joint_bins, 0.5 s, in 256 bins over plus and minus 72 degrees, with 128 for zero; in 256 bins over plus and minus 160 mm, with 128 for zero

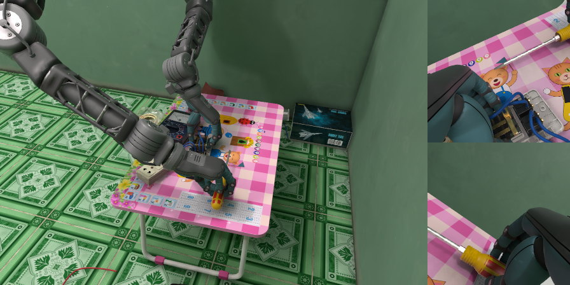R joints 13 44 -36 68 109 -12 -62, 568 -367 334, 30 14 -94, 89 31 33, 21, tips 15 29 125, 23 65 125, 6 65 125, -10 43 56. L joints 37 -14 -88 52 7 -65 107, 423 -203 321, -9 -25 -96, -95 -28 16, 35, tips 15 -22 124, 21 -71 125, 4 -71 125, -12 -70 121. Torso joints 23. Base. Camera 812 -887 924, -36 71 -61, 88 47 3

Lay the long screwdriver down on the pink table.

151 132 93 126 68 130 211 17 128 128 128 128 128 128 128 128 128 128 128 128 128 128 128 128 128 128 128 52 128 128 128 128 128 128 128 128 128 128 128 128 129 128 128 128
